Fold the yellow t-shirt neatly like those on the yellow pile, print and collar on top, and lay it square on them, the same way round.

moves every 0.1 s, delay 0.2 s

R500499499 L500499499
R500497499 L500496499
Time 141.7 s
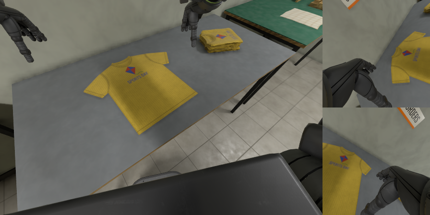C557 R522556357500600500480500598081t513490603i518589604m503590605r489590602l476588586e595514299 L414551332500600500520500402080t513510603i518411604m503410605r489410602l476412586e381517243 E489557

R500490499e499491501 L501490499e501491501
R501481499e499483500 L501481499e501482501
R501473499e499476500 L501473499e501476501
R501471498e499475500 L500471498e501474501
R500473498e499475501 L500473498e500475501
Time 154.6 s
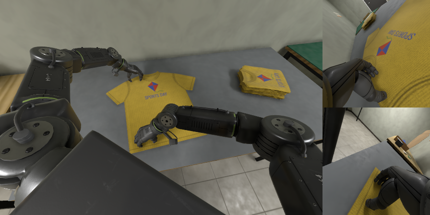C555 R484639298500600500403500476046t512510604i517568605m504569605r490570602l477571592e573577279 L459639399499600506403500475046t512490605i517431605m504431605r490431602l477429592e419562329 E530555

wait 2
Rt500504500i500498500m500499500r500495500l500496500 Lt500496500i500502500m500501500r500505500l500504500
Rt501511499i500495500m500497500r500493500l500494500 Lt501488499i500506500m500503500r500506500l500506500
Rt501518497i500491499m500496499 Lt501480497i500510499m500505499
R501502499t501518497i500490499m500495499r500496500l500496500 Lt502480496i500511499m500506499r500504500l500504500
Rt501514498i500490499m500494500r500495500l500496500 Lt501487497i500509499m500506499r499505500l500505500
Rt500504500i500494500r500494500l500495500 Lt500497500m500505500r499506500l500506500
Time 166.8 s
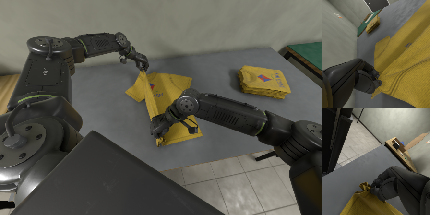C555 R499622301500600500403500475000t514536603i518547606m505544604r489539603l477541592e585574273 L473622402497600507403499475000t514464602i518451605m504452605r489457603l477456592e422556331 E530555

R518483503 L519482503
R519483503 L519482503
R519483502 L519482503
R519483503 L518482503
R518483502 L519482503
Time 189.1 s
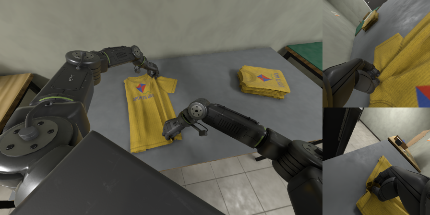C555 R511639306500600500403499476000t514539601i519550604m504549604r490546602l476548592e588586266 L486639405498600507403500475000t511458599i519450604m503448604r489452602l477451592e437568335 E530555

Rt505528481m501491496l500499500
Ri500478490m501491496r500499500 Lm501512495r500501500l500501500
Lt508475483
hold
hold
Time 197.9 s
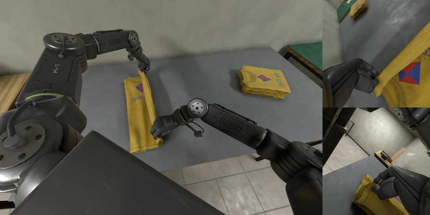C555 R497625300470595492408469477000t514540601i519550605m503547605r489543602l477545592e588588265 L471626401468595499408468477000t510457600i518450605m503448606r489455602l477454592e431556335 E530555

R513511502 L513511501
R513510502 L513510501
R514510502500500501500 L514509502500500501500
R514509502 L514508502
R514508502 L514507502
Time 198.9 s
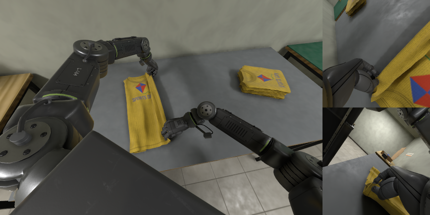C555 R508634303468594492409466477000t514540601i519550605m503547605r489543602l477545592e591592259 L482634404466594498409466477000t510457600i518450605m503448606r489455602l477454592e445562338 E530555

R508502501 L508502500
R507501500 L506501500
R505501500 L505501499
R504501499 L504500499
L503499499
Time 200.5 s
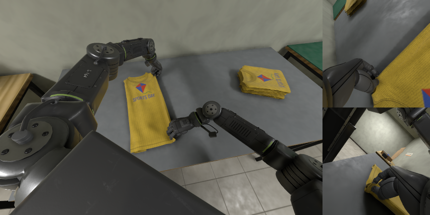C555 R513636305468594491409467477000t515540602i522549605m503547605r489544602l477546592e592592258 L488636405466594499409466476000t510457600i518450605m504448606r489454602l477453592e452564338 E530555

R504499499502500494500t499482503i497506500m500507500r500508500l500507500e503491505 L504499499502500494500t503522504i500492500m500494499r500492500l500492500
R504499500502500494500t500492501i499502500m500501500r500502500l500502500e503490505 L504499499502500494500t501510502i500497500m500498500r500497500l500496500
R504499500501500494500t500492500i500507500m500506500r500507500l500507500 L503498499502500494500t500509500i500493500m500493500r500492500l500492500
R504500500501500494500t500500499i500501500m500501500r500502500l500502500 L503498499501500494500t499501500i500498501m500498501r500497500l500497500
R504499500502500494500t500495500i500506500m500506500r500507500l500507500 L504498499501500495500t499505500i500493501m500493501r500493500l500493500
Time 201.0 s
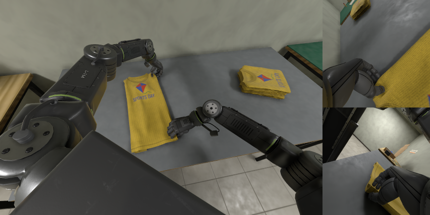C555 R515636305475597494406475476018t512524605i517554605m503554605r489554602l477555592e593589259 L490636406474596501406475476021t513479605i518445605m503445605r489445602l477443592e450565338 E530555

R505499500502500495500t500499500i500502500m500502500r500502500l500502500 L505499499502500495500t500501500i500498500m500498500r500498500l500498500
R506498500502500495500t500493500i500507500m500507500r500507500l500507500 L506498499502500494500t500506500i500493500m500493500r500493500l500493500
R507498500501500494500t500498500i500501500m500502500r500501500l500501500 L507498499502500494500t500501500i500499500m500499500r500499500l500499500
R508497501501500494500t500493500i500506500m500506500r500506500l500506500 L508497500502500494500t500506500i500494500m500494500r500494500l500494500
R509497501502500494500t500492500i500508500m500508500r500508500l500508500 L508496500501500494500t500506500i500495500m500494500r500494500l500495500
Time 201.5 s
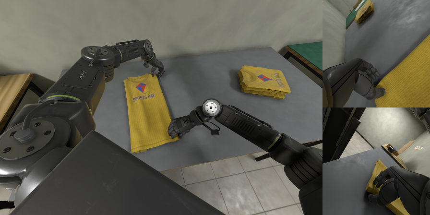C555 R518636306483599496405483476029t512519604i517560605m503560605r489561602l477562592e594586261 L492636406482598503405483475033t513483605i518438606m503438605r489437603l477435592e448566337 E530555

R509495501502500494500 L509494500501500494500
R509493501502500494500 L508492500502500494500l500497500
R507491500501500495500 L507490500502500494500
R506488500501500494500 L505487499502500495500
R503485500501500494500 L504484498501500495500e494493500
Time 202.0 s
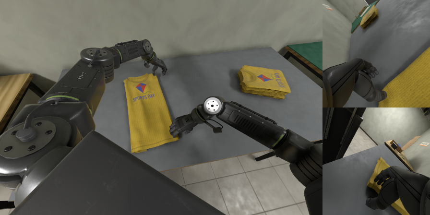C555 R521634307492600498403492476046t512510604i517568605m503569606r489569602l477571592e595583262 L496634407490599505404492475045t512490605i518432606m503431605r489431603l476429592e448567337 E530555

R501482501502500495500 L503481496501500495500e489490499
R498480501 L500479495501500496500e487488500
R495478501501500498500 L497477493
R492476501 L494476492
R490476502 L492476490
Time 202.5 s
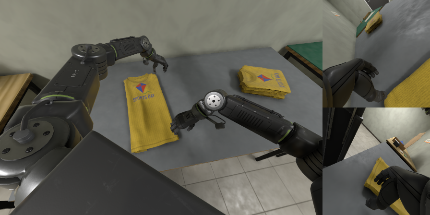C555 R522628308499600500403499476046t512510604i517569605m503569606r489569602l477571592e596577264 L497628407497600507403499475045t512490605i518432606m503431605r489431603l476429592e443564337 E530555

R488478502e494487510 L491478489
R487481501 L490480489
R487485501 L490484490
R488488500 L491487491
L494492493
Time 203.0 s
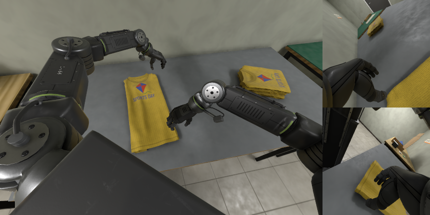C555 R518619309500600500403500475046t512510604i517569605m503569606r489569602l477571592e595572267 L494619403497600507403499475045t512490605i518432606m503431605r489431603l476429592e434558335 E530555

R497496499
hold
R500499499
hold
hold
R500498499 L500497498
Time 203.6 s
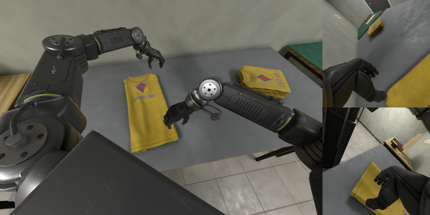C555 R515616309500600500403500475046t512510604i517569605m503569606r489569602l477571592e593571269 L492616402497600507403499475045t512490605i518432606m503431605r489431603l476429592e430556334 E530555

R500493499e499494501 L500492498e502494501
R500485499e499486501 L500485499e502486501
R500477498e500479501 L500476499e503480500
R500472498e500476500 L500472498e502477501
R501471498e500474500 L500470498e502475501
R501472498e499474500 L501472498e502475501
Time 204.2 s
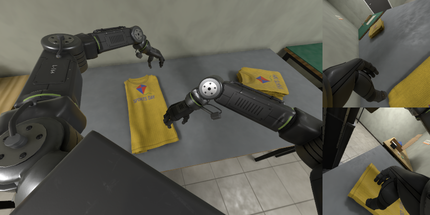C555 R515615309500600500403500475046t512510604i517569605m503569606r489569602l477571592e593571269 L491615402497600507403499475045t512490605i518432606m503431605r489431603l476429592e430556334 E530555

R501472499e499473500 L501472498e502474501
R500471499e499472501 L501471498e502473501
R500473499e499474501 L500473499e502474501
R500475498e499476501 L500474499e502476501
R500477498e499478500 L500475499e502478501
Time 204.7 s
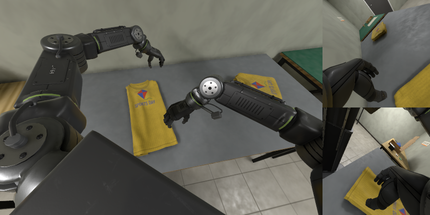C555 R515615309500600500403500475046t512510604i517569605m503569606r489569602l477571592e593571269 L492615402497600507403499475045t512490605i518432606m503431605r489431603l476429592e430557334 E530555

R500477498e499477500 L501475498e502477501
R501476498e499476500 L500475498e502477501
R501476498e499476500 L500476498e503476501
R500481499e498479500 L500481498e504479501
R500488499 L501488498e504486501
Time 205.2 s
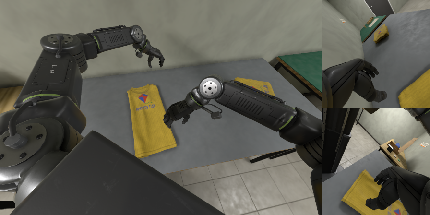C555 R515615309500600500403500475046t512510604i517569605m503569606r489569602l477571592e593571269 L492615402497600507403499475045t512490605i518432606m503431605r489431603l476429592e430556334 E530555

hold
hold
hold
hold
hold
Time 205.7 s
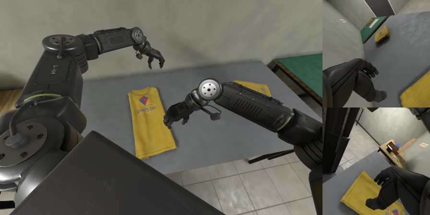C555 R515616309500600500403500475046t512510604i517569605m503569606r489569602l477571592e593571269 L492616402497600507403499475045t512490605i518432606m503431605r489431603l476429592e430556334 E530555

B499502504
B496510517
B491519535
B488526547
B488526548
B490521538
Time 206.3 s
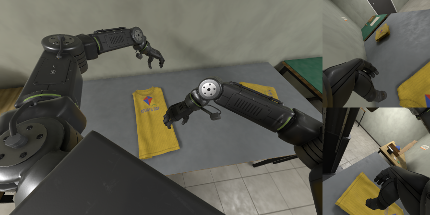C555 R514616309499600500403499475046t512510604i517569605m503569606r489569602l477571592e590571270 L490616402497600507403498475045t512490605i518432606m503431605r489431603l476429592e427556334 E530555

B495511520
hold
hold
hold
hold
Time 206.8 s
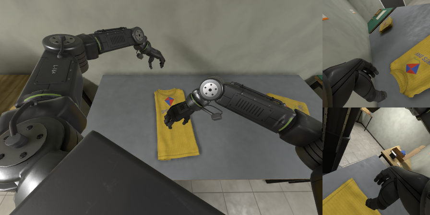C555 R517616309500600500403500475046t512510604i517569605m503569606r489569602l477571592e596571268 L494616401498600507403500475045t512490605i518432606m503431605r489431603l476429592e434556334 E530555

hold
hold
hold
hold
hold
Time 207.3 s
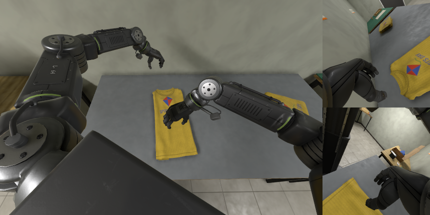C555 R515616309500600500403500475046t512510604i517569605m503569606r489569602l477571592e594571269 L492616402498600507403500475045t512490605i518432606m503431605r489431603l476429592e431556334 E530555

hold
hold
hold
R501500500500501500500i500499500m500499500r500499500l500499500 L500499496m500501500r500501500l501501500
R503500501 L502500494500501500500
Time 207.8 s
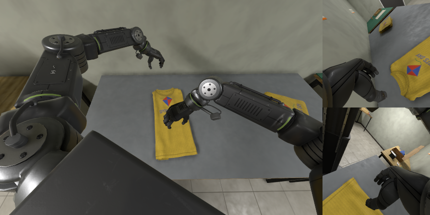C555 R515616309500600500403500475046t512510604i517569605m503569606r489569602l477571592e593571269 L491616402497600507403499475045t512490605i518432606m503431605r489431603l476429592e430556334 E530555

R505501504500503500500 L502501490500503500500
R506503507500505500500t500501500 L502502485500504500500t500499500
R507504512500507500500 L502503480500506500500
R508505515500508500500l500501500 L502504476500508500500t500499500
R511506518500510501500 L503506472500510500500t500501500
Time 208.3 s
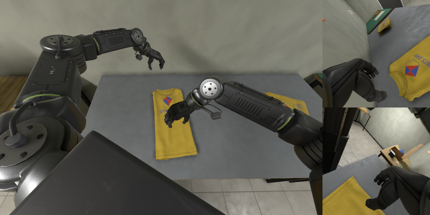C555 R516617311500600500402500478046t512510604i517568605m503568606r489569602l477570592e593571269 L492617399498600507403499477045t512490605i518432606m503432605r489431603l477430592e429556334 E530555

R512508520500512501500t500499500i500501500m500501500r500501500 L504508468499511500500t500501500m500499500r500499500l500499500
R514510523500515501500 L504509464499513501500
R515512525500517500500 L504511461499515501500i500499500
R515513527499518500500 L504512460499516500500
R515514527499519500500e496503502 L504513461499517500500
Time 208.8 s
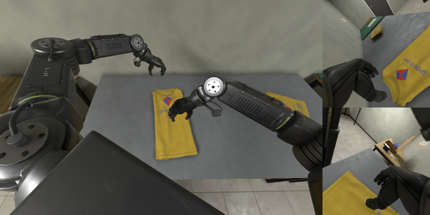C555 R520620319499600499400499494046t512510604i517568605m503569606r489569602l476571592e593573268 L493620388498600507400499491045t512490605i518432606m503432605r489431603l477429592e423557331 E530555

R513514526500519501500e497503501 L504514462499517500500
R512514524500519501500l500501500 L504514464498518501500
R512515522500520501500 L504515466498518501500e501503500
R511515521500520500500i500501500m500501500r500501500 L503515468498518500500t500501500i500499500m500499500r500499500l500499500
R510516519500520500500 L503515471499518500500
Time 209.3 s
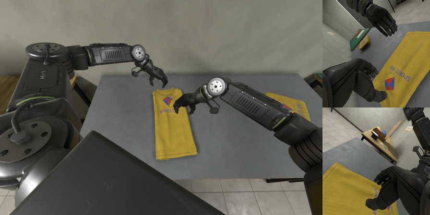C555 R526626331497600498402498521047t512510604i517569605m503569606r489569602l476571592e592574269 L495626372499600506401498516046t512490605i518431606m503431605r489431603l477429592e420559329 E530555

R509516518500519500500t500499500 L503516473499518500500
R507516516500519501500 L502516476499518501500
R507516515500520501500 L502516477499517501500
R506517513499520501500 L502517479499517500500
R505517512499519500500i500501500l501501500e493503503 L502517481499517500500t500501500m500499500
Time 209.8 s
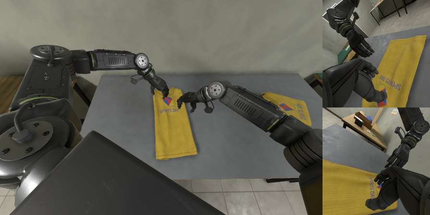C555 R530633340496600498412498548048t512509604i517569605m503570605r489570602l476572592e590577269 L496633361500600505409498541048t512491605i518430606m503430605r489430602l477428592e421561330 E530555

R504518511500519500500e493502503 L502518483499518500500
R504518510500519500500t500499500m500501500r500501500 L502518485499518501500i500499500r500499500
R504518508500520501500 L502519486499518501500
R503518507500520501500 L502519488499517501500t500501500l500499500
R502518506500520501500 L501519489499517500500
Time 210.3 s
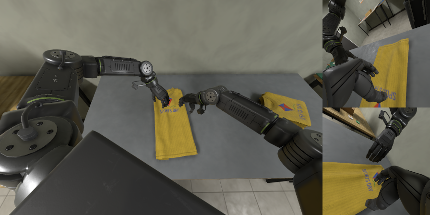C555 R532641346495600497429498571049t512509604i517570605m503570605r489570602l477573592e588579269 L497641353501600503423499563049t512491605i518430606m503430605r489430602l477428592e425565331 E530555

R501519505499519500500 L501519490500517500500m500499500
R501520504499519501500 L501519492500518500500
R501520504499519500500t501499500i500501500m500501500r500501500l500501500 L501519493500518501500i500499500r500499500
R501520502500519501500 L501519494499517501500
R501519501500518500500 L501519495499516501500
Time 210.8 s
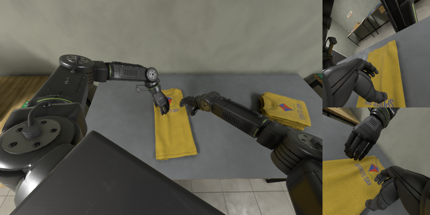C555 R533649349493600498453499588050t512508604i517570605m503571605r489571602l477573592e585582270 L497650349501600502441499581050t512492605i518430606m503429605r489429602l477427592e432571332 E530555

R501518501500517500500e489512500 L500518496499515500500e522509503
R500516500500515500500l500501500 L500516497500513500500t500501500
R500514499500513500500 L500513498500511500500
R500512499500511501500 L500511498500510501500
R501509499500509500500l499501500 L501509498500508501500
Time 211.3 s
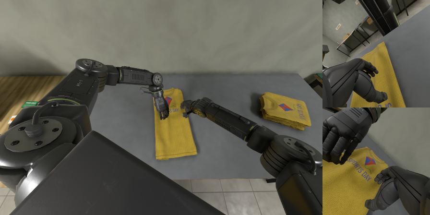C555 R533658351492600499477499597051t513508604i518571605m503571605r489572602l477574592e581587269 L497658348501600500462500592051t512492605i518429606m503429605r489428602l477427592e440575334 E530555

R500508498500508500500 L501508498500507500500
R500505498 L501505498500505500500
R500503499500504500500 L500503499
R500501499
hold
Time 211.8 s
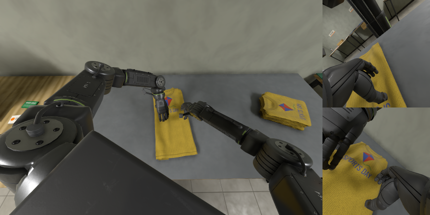C555 R533662351492600500490500599051t513508604i518571605m503571605r489572602l476575592e578591268 L497662347500600500473500596051t512493605i518429606m503429605r489428602l477427592e445577334 E530555

R500499498500500500500
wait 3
R501501499 L500501498
R500503499 L500503498
R500505498 L500505498
R500506498 L500506499
